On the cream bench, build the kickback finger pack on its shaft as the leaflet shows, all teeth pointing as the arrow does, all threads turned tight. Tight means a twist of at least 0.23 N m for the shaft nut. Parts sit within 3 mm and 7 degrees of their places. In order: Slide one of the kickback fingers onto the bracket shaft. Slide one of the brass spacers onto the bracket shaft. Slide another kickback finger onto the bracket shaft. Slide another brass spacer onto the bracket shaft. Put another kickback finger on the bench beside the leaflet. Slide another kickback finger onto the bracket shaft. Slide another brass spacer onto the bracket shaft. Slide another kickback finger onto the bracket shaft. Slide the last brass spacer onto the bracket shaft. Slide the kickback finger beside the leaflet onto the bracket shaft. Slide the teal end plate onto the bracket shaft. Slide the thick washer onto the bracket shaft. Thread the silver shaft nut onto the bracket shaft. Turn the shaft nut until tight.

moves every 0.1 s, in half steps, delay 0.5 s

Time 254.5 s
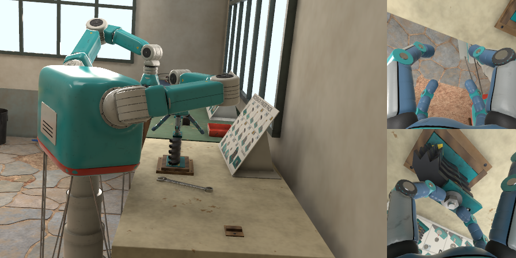C513 R489607659501600501503499600024t500481611i594500611m500519611r404500609e526551596 L456587706499600500592501462064t500539623i538500623m500461623r461500623e392518738

Rt500504500m500500501
Rt500502498m500495497
Rt500508493i501500499m500485489r504500503
Rt500513487i498500502m500478480r505500504
R498498500500524502500t500514488i496500503m500478480r505500504
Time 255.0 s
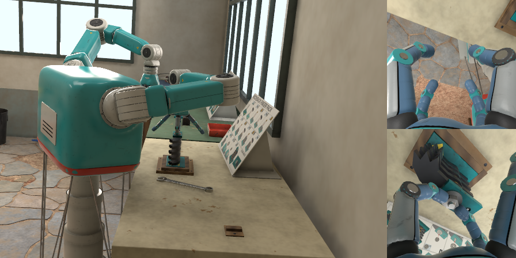C513 R489607659501600501503499600015t500486611i593500611m500514611r404500609e526551596 L456587706499600500592501462064t500539623i538500623m500461623r461500623e392518738

R498498500500568502500t500516487i495500504m500477479r505500504
R498498500500600500500t500515488i495500503r505500504e498488500
R498498500500610500500i495500503r506500504
R498498500502610502500i496500503r506500504
R498498500502612502500i494500503r506500504
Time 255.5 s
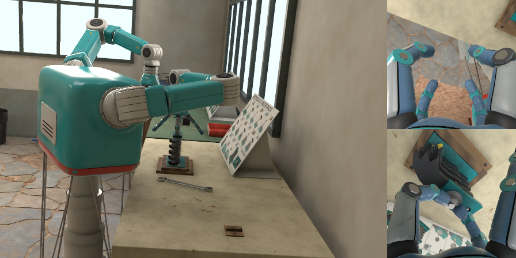C513 R489607659500600501510499600012t500487610i591500613m500513611r408500612e526551596 L456587706499600500592501462064t500539623i538500623m500461623r461500623e392518738

R498498500502612500500i495500503r506500503
R498498500500610500500i498500501r506500503e496480500
R500498500502610502500i497500501
R500498500502612502500r505500502
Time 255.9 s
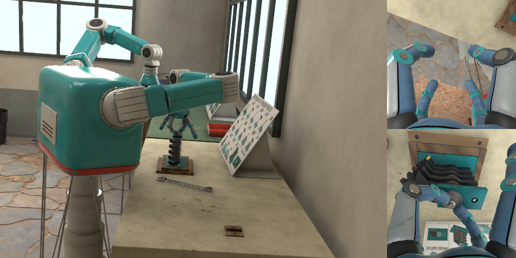C513 R489607659500600500577500564012t500488610i585500617m500513611r414500617e526549596 L456587706499600500592501462064t500539623i538500623m500461623r461500623e392518738

R498498500500612500500
R498498500500612500500i496500502
R498498498502612500500
R498496498502612502500
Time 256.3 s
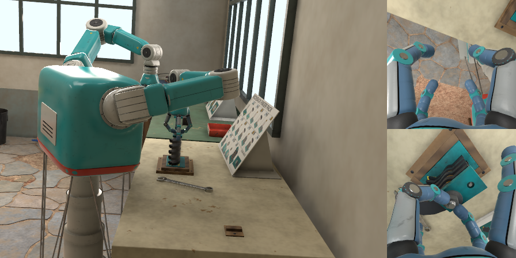C513 R489607659500600500599500488012t500488611i581500620m500513611r421500620e525545596 L456587706499600500592501462064t500539623i538500623m500461623r461500623e392518738

R498496498500612502500
R498498500500610500500
R498498500502610500500
R498496498502612500500
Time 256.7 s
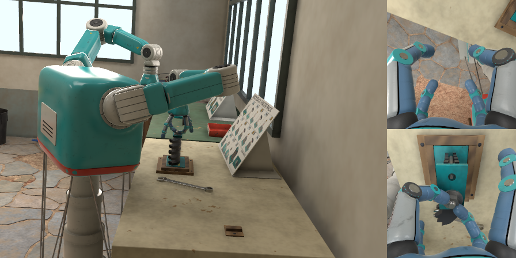C513 R489607659501600500558500419012t500488611i576500622m500513610r425500622e525543596 L456587706499600500592501462064t500539623i538500623m500461623r461500623e392518738

R498496500500598502500
R498498500500570502500e494484502
R498496500502550500500
R498496500500542500500
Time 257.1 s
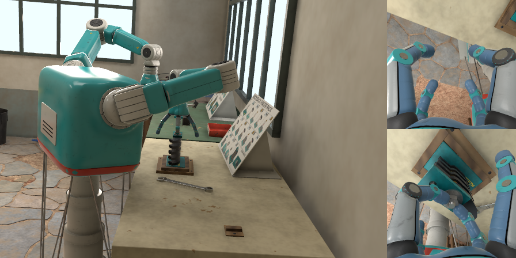C513 R489607659500600500480501402012t500487611i575500622m500513611r425500622e524540596 L456587706499600500592501462064t500539623i538500623m500461623r461500623e392518738

R498498500500542500500
R498498498500542500500
R498498498500542500500
R498498500500542500500
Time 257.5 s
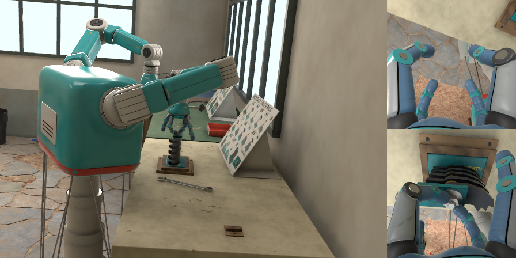C513 R489607659500600501431501427012t500487611i575500622m500513611r425500622e523536596 L456587706499600500592501462064t500539623i538500623m500461623r461500623e392518738

R498498500500534500500
hold
hold
hold
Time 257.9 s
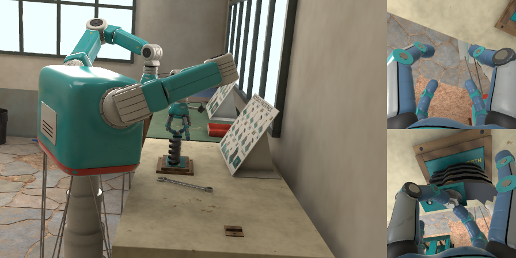C513 R489607659500600500413500451013t500487611i575500622m500513611r425500622e522535596 L456587706499600500592501462064t500539623i538500623m500461623r461500623e392518738

Rt500509494m500486491
Rt500499500m500499500
Rt500498500m500501500
Rt500497500m500503500
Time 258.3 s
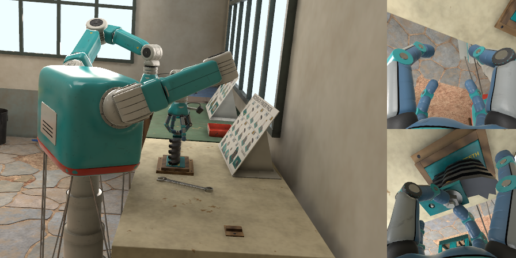C513 R489607659500600500407500464013t500487611i575500622m500513611r425500622e522534596 L456587706499600500592501462064t500539623i538500623m500461623r461500623e392518738

R498498498t500496500m500504500
Rt500495500i506500497m500505500r494500497
Rt500497500i512500494r489500494
Ri514500492r485500491
Ri511500493r488500493
Rr492500495
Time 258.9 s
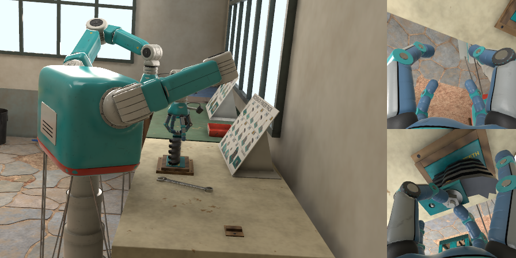C513 R489607659500600500406500465017t500484611i575500622m500515611r425500622e522534596 L456587706499600500592501462064t500539623i538500623m500461623r461500623e392518738

R498496500500496500500i505500496r494500495
R498496500500486500500r495500496
R498498500500484500500
Ri503500497
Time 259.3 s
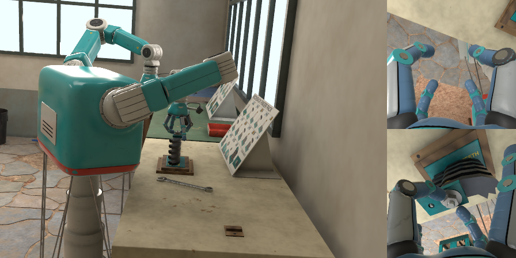C513 R489607659500600500406500465025t500481611i588500616m500519611r413500615e522534596 L456587706499600500592501462064t500539623i538500623m500461623r461500623e392518738

Ri503500497
hold
hold
R500498498500498500500
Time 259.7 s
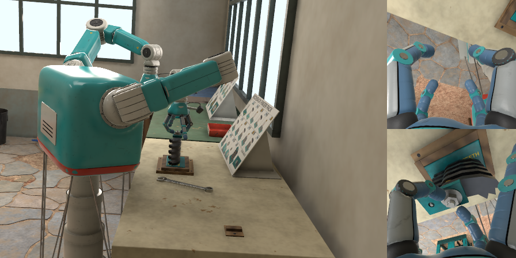C513 R488607659500600500409500459025t500481611i591500613m500519611r405500609e522535596 L456587706499600500592501462064t500539623i538500623m500461623r461500623e392518738

R502498498500496500500
hold
R500496498
hold
hold
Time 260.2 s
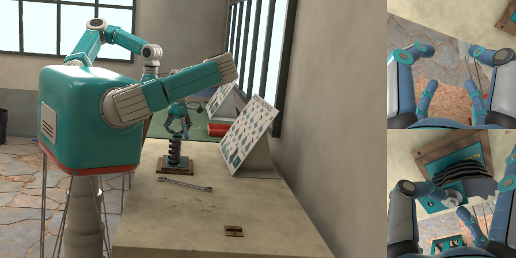C513 R488607659500600500410500457025t500481611i590500614m500519611r404500608e522535596 L456587706499600500592501462064t500539623i538500623m500461623r461500623e392518738

Rt500504500i506500495m500496500
Rt500505500m500495500
Rt500505500m500495500
Rt500505500i503500497m500495500
